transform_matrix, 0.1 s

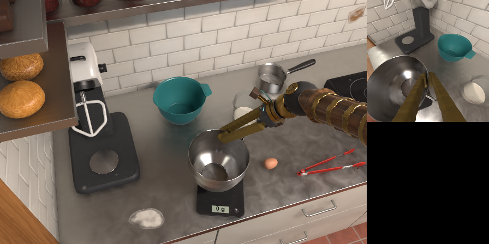R 675 101 194, 36 47 -81, 83 -55 5, 2. Camera 91 438 1098, 59 -18 -79, -29 -96 1
matrix: 0.422 0.834 0.356 0.675 0.691 -0.550 0.469 0.101 0.587 0.048 -0.808 0.194; gripper: 0.002

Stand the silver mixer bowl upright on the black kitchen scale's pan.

matrix: 0.423 0.843 0.333 0.667 0.700 -0.537 0.471 0.086 0.576 0.034 -0.817 0.183; gripper: 0.000
